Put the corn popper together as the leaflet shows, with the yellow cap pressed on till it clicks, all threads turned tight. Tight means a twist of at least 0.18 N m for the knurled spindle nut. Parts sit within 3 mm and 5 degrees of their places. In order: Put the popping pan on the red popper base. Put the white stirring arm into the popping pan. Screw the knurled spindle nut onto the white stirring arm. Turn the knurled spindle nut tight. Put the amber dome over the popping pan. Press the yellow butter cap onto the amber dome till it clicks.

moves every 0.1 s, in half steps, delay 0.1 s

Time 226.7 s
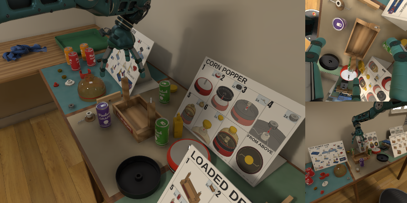C537 R474602437500600500590500544148t500416653i573542653m427542653e458524390

hold
R506502510505496497500t500506500i495497500m505497500
R519506526516490492500t500512500i490494500m510494500
R532510544527484486500t500511500i490494500m510494500
R546510559534478479500t500509500i491495500m509495500
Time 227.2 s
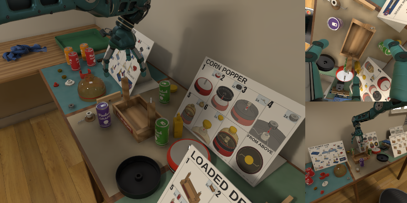C537 R476602440503600507588494547133t500425653i565538653m435538653e458525390

R554506560532468473500t500506500i491495500m509495500e496538493
R559498553529458468500t500505500i491495500m509495500e498532497
R554492530519450469500t500505500i491495500m509495500e499522498
R548488501502444473500t500507500i491495500m509495500e496520493
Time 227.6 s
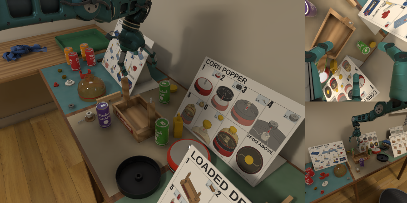C537 R488603452517594531570466563111t500433653i554531653m446531653e457530390

R542490481490442473500t500508500i490494500m510494500
R538488474486442473500t500508500i490494500m510494500
R537488477484442475500t500508500i490494500m510494500
R540492482484442475500t500508500i490494500m510494500
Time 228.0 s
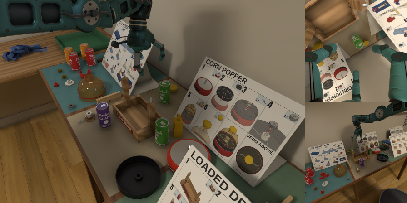C537 R497600448520592533531461587087t500443653i543525653m457525653e457536388

R542492488484442475500t500508500i489494500m511494500
R542492492485442476500t500509500i489494500m511494500
R542488500483442477500t500512500i489494500m511494500
R542486502483442477500t500512500i495497500m505497500
